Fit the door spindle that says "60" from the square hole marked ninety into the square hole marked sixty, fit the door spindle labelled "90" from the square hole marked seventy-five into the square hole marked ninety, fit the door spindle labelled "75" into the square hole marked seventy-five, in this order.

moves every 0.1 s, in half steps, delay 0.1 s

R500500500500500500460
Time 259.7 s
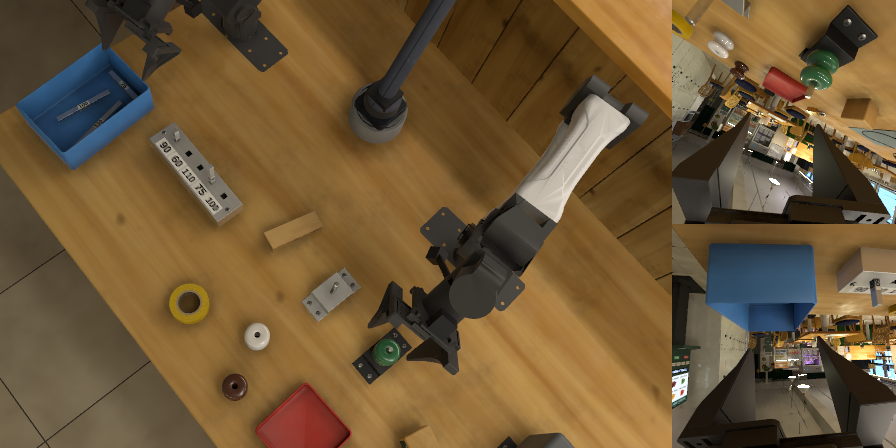C570 R446761398449562441582514445075 L551762289444565448579523443075

R507502493501504496460
R522504482504508490464
R537504467507514485500
R549506453512520478500
R558510444515524475500
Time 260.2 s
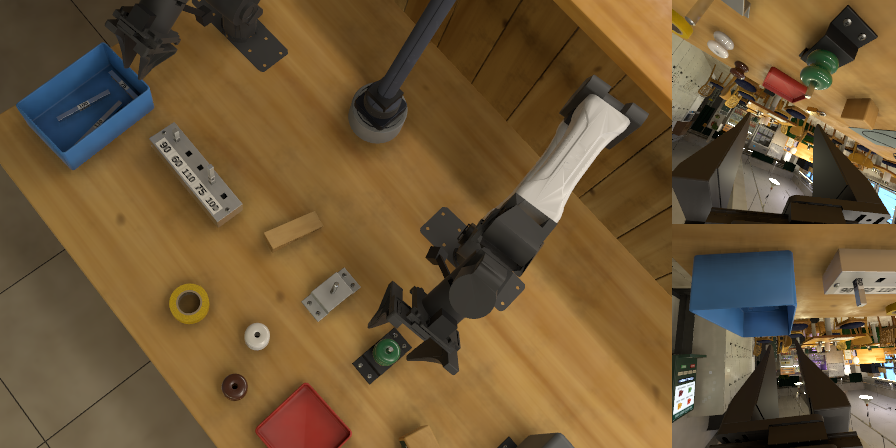C570 R451762394451569446579509440026 L551762290444565448579523443075

R562510440516526473500
R560512442516524473500
R556512446515522475500
R545516460512518480500
R529524472507512487500
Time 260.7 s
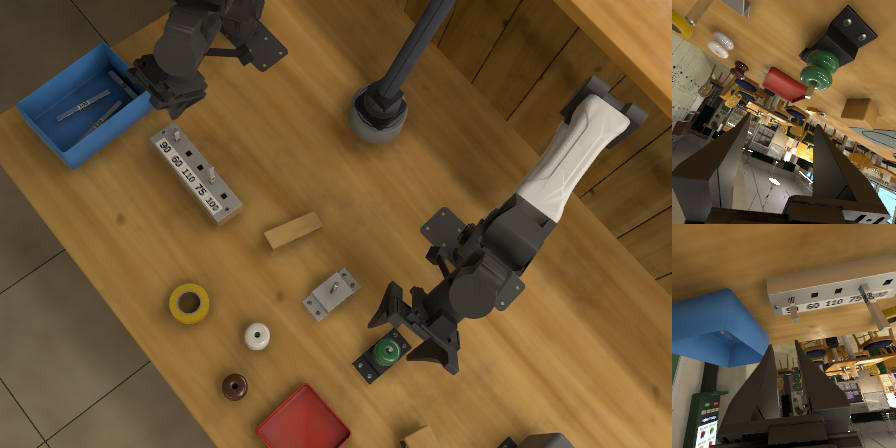C570 R466765380460584464567501426026 L551762289444565448579523443075

R513524485
R504512493501502499500
R501504496
hold
hold
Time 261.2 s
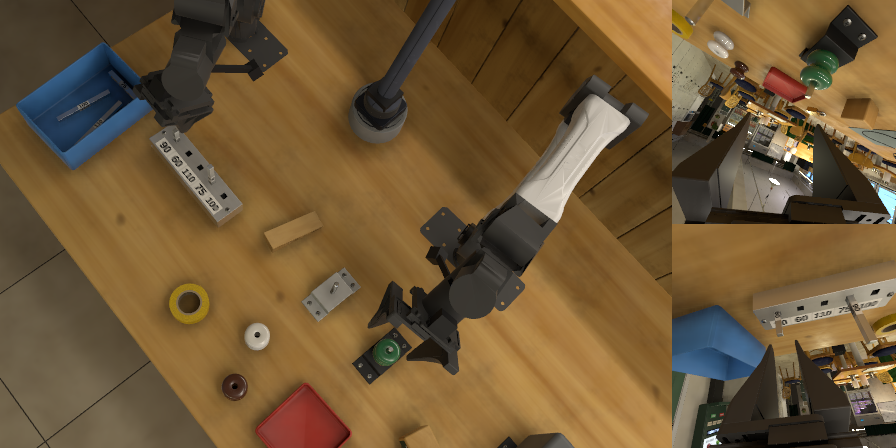C570 R468768377462587468565500424026 L551762290444565448579523443075

R497510497500500500500
R494524497501500499500
R493538498503498497500
R490546501503498497500
R492544500503498497500
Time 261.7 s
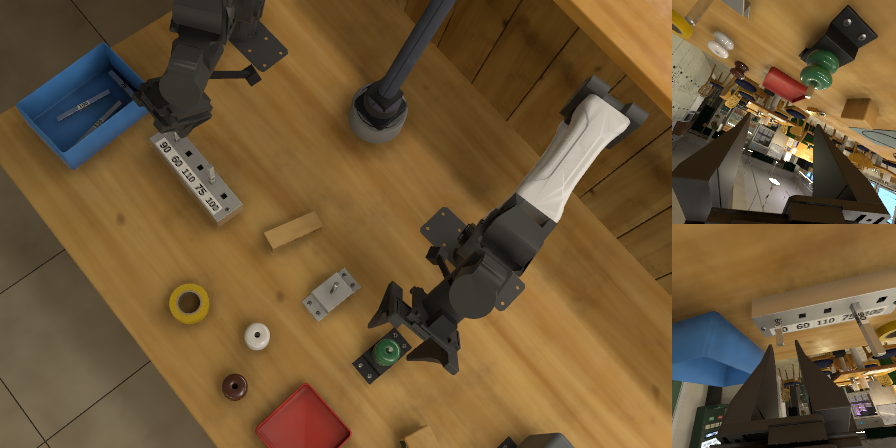C570 R467773377463587468565500424026 L551762289444565448579523443075

R494538500503498497500
R496526499
hold
hold
R500504500501500499474
hold
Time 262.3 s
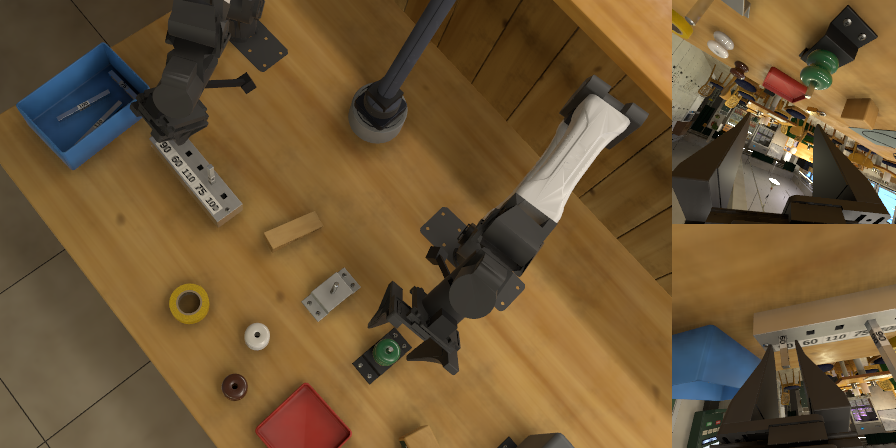C570 R466779377464588469566501424026 L551762289444565448579523443075

hold
hold
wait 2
R501484499
R503466500
R503450500
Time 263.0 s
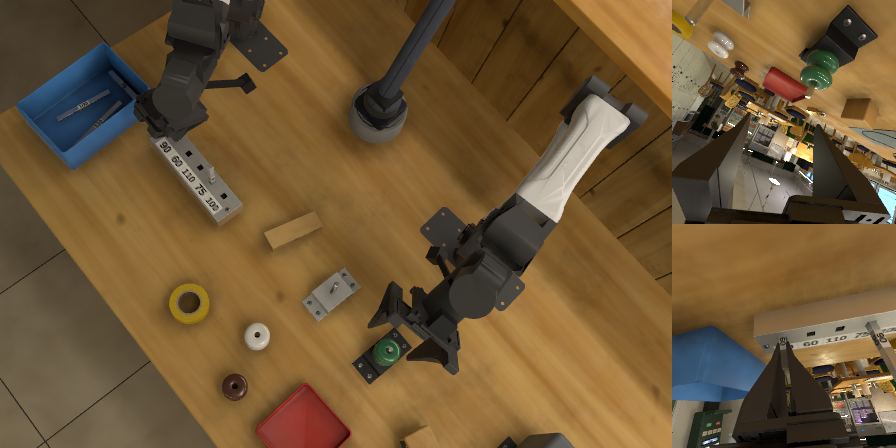C570 R466779377464588470566501425007 L551762289444565448579523443075

R504446499
R510452490
R517464481
R520484472499500501500
R520504469
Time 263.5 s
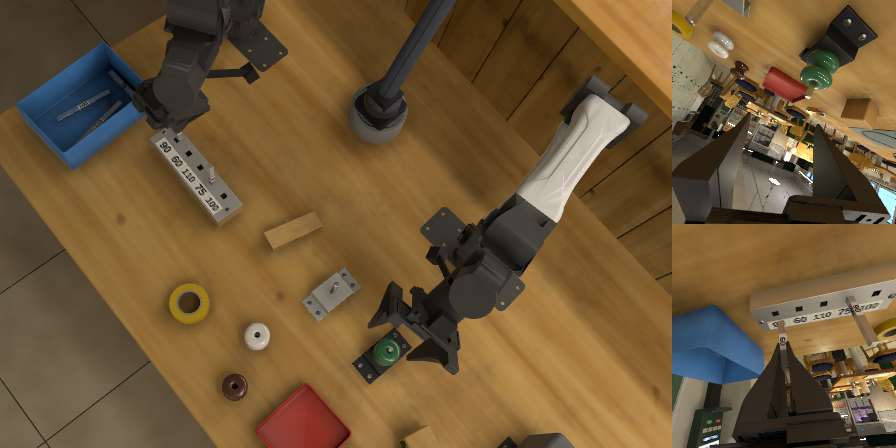C570 R468768375465589470566501425007 L551762289444565448579523443075

R515518478
R507518485
R503514492
R501512496
hold
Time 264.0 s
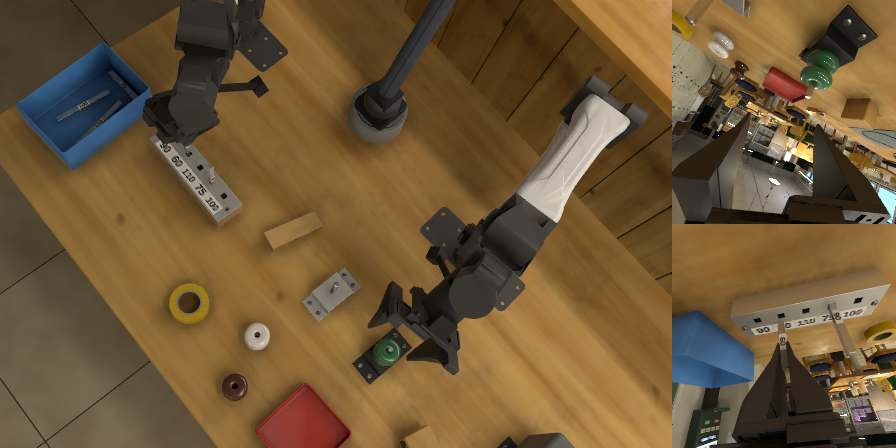C570 R471771371464588470566501425007 L551762289444565448579523443075

R499506499
hold
hold
R501506499501500499500
R500510500
R501512499
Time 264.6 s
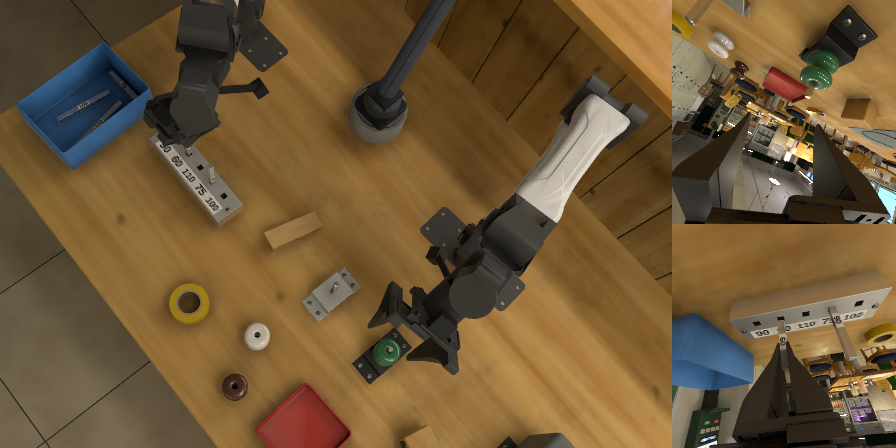C570 R471772371465589470566501424007 L551762289444565448579523443075

R500512497
R499510493
R499510490
R500508489
R497504486
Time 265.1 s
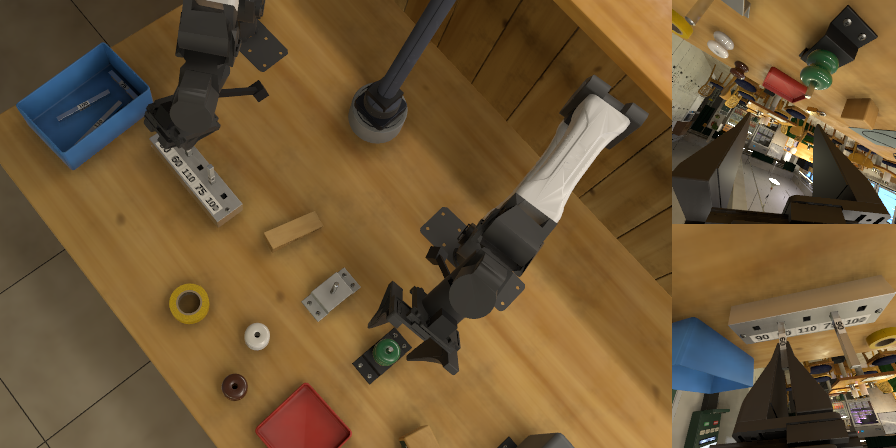C570 R471774370465589471566501425007 L551762289444565448579523443075

R497506489497500500500
R500510492
R497508491
R500504492
hold
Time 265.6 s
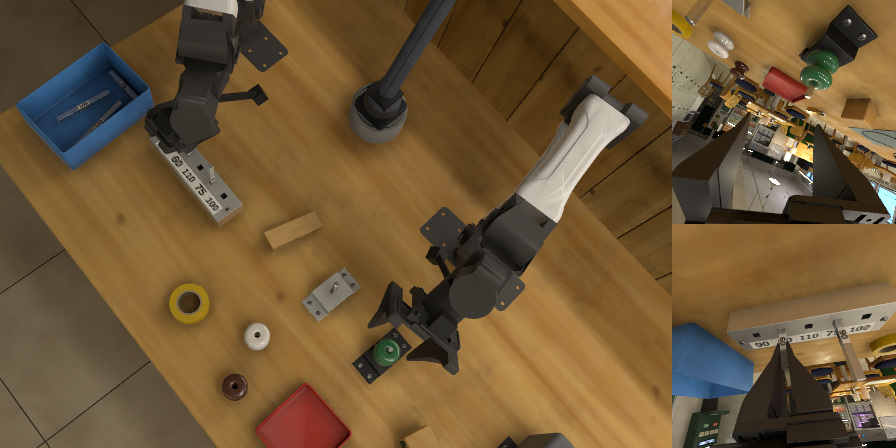C570 R471777370465589472566502425007 L551762289444565448579523443075

hold
R499510496
R500520500
R500522500
R500516500
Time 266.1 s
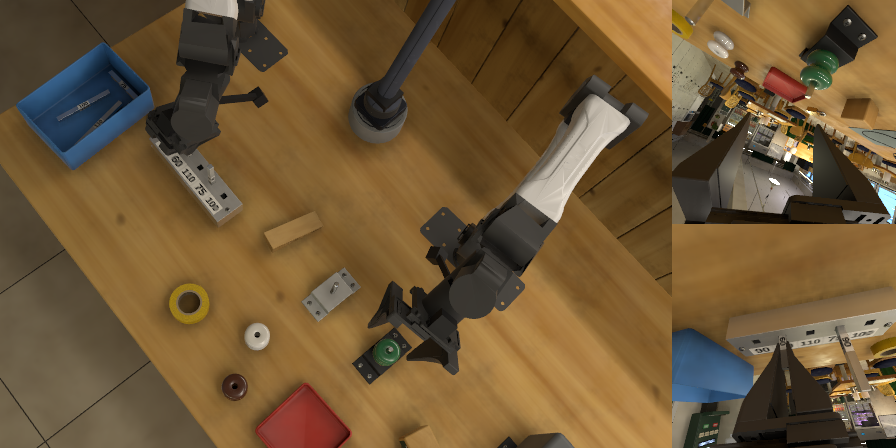C570 R471779371465589471566502425007 L551762289444565448579523443075

R501512501
hold
R499512501
hold
R500512500501500499519
R500508500
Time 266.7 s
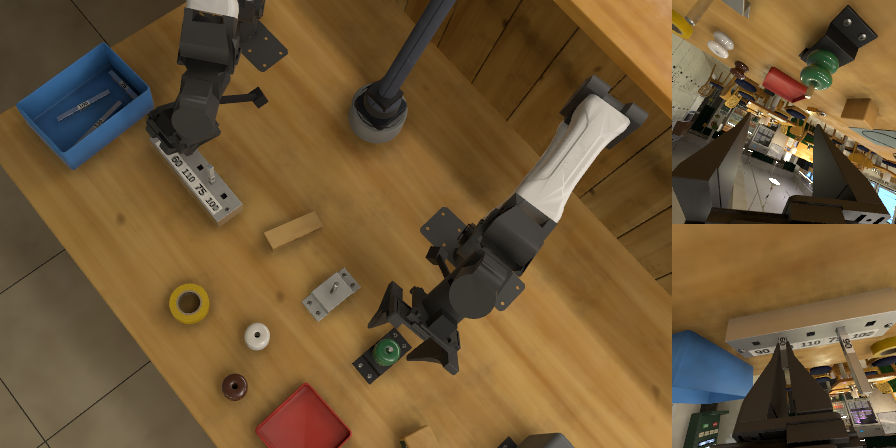C570 R471779370465589470566501425007 L551762289444565448579523443075

R500502500500500500500
hold
R499496501
R503478503
R508458506
R511440503
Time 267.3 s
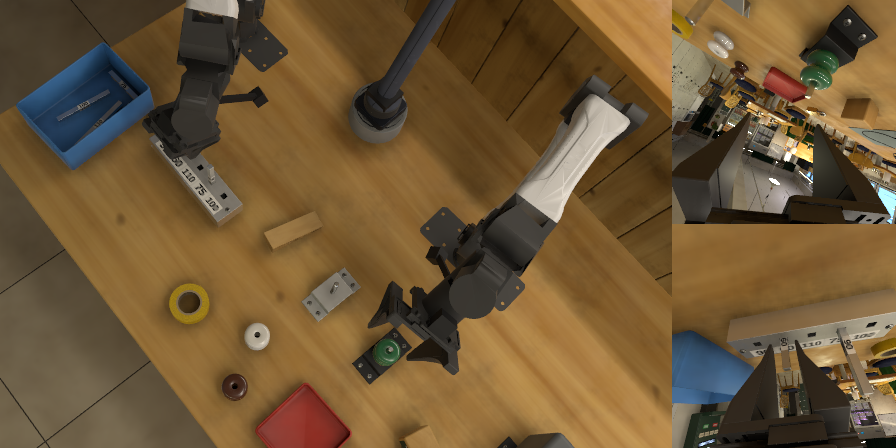C570 R472779371465589471566502425026 L551762290444565448579523443075

R517432500
R521436490
R522442479
R526454467
R530466462
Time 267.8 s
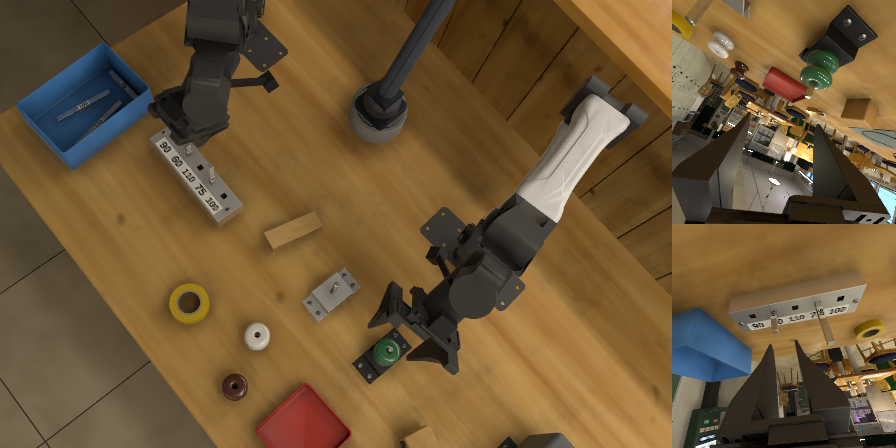C570 R476764370465589470566501425026 L551762289444565448579523443075

R533486462501502501500
R532500467
R522518474
R510524482
R500520489
